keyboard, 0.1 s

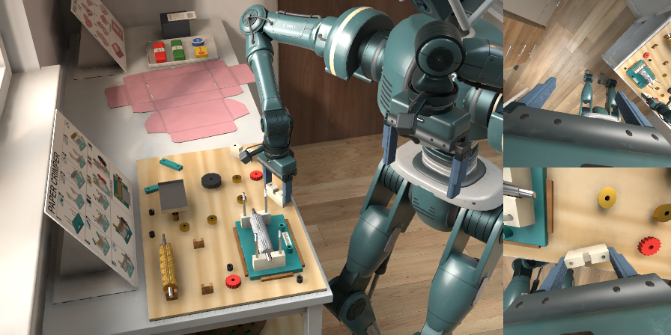R 27 1024 1316, 0 100 0, -56 0 83, 73. L 239 587 789, 0 100 0, -66 0 75, 110. Base. Camera 1065, -2 58 81, 100 4 0

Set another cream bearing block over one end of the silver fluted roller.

R> x11
